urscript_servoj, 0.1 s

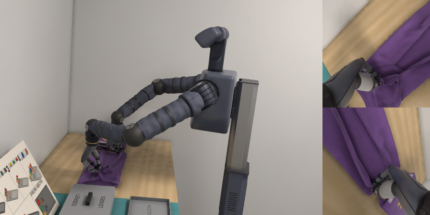R joints 79 16 -116 71 73 -69 32, 541 -148 834, -39 -54 -74, 76 27 -59, 0, tips 15 39 125, 21 52 125, 5 51 126, -13 47 122, -28 49 109. L joints 54 35 -68 77 64 -77 44, 533 182 847, -56 -15 -82, -82 -4 57, 0, tips 14 -38 125, 20 -51 126, 4 -52 125, -12 -47 122, -28 -49 109. Torso joints 773. Base. Camera -98 1748 1536, 21 -95 -21, -97 -24 9
servoj([1.3840, 0.2721, -2.0300, 1.2312, 1.2707, -1.2042, 0.5560]) # right
rq_move(255) # right
set_thumb([0.015, 0.039, 0.125]) # right
set_index([0.021, 0.052, 0.125]) # right
set_middle([0.005, 0.051, 0.126]) # right
set_ring([-0.013, 0.047, 0.122]) # right
set_little([-0.028, 0.049, 0.109]) # right
servoj([0.9358, 0.6047, -1.1865, 1.3418, 1.1169, -1.3499, 0.7754]) # left
rq_move(255) # left
set_thumb([0.014, -0.038, 0.125]) # left
set_index([0.020, -0.051, 0.126]) # left
set_middle([0.004, -0.052, 0.125]) # left
set_ring([-0.012, -0.047, 0.122]) # left
set_little([-0.028, -0.049, 0.109]) # left
set_torso([0.773])
set_base([0.000, 0.000, 0.0000])

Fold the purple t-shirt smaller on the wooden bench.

servoj([1.3868, 0.2615, -2.0348, 1.2063, 1.2894, -1.1977, 0.5370]) # right
set_thumb([0.018, 0.062, 0.116]) # right
set_index([0.020, 0.041, 0.121]) # right
set_middle([0.005, 0.043, 0.122]) # right
set_little([-0.027, 0.049, 0.109]) # right
servoj([0.9411, 0.5956, -1.1858, 1.3220, 1.1185, -1.3491, 0.7652]) # left
set_thumb([0.017, -0.062, 0.116]) # left
set_index([0.019, -0.038, 0.120]) # left
set_middle([0.005, -0.047, 0.123]) # left
set_ring([-0.012, -0.047, 0.121]) # left
set_base([0.000, 0.000, 0.0001])
